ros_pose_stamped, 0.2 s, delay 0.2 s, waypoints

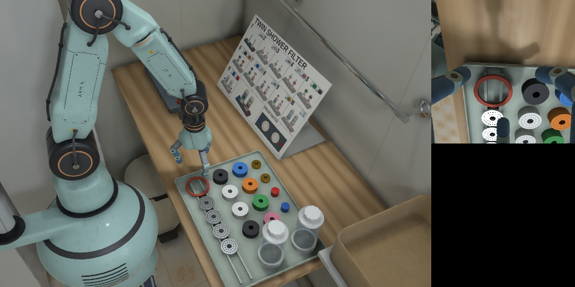R -4 -323 933, -1 0 -100, -36 -93 1, 86, tips 0 -51 146, 44 25 147, -44 26 147. Base. Camera -811 -107 1950, 63 -22 -75, -32 -95 1
pose: {position: {x: -0.0045, y: -0.3228, z: 0.9331}, orientation: {x: 0.983, y: -0.182, z: -0.004, w: 0.003}}
gripper: {position: 0.0856}
thumb: {thumb_x: 0.0000, thumb_y: -0.0508, thumb_z: 0.1465}
index: {index_x: 0.0438, index_y: 0.0253, index_z: 0.1467}
middle: {middle_x: -0.0442, middle_y: 0.0255, middle_z: 0.1467}
base: {forward: 0.0000, left: 0.0000, turn_left: 0.000}

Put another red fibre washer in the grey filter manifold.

pose: {position: {x: -0.0334, y: -0.3161, z: 0.9528}, orientation: {x: 0.886, y: -0.463, z: -0.001, w: 0.004}}
gripper: {position: 0.0861}
thumb: {thumb_x: 0.0000, thumb_y: -0.0504, thumb_z: 0.1465}
index: {index_x: 0.0441, index_y: 0.0254, index_z: 0.1468}
middle: {middle_x: -0.0441, middle_y: 0.0248, middle_z: 0.1467}
base: {forward: 0.0005, left: 0.0000, turn_left: 0.000}
